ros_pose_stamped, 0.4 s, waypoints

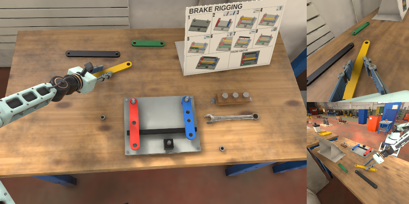R 710 -192 878, 53 -56 -64, -73 -68 -1, 39. Base. Camera 132 -231 1812, 38 -14 -91, -23 -97 5
pose: {position: {x: 0.7104, y: -0.1923, z: 0.8784}, orientation: {x: 0.830, y: -0.363, z: 0.390, w: 0.167}}
gripper: {position: 0.0388}
base: {forward: 0.0000, left: 0.0000, turn_left: 0.000}

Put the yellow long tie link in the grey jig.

pose: {position: {x: 0.7101, y: -0.1918, z: 0.8761}, orientation: {x: 0.833, y: -0.359, z: 0.388, w: 0.165}}
gripper: {position: 0.0599}
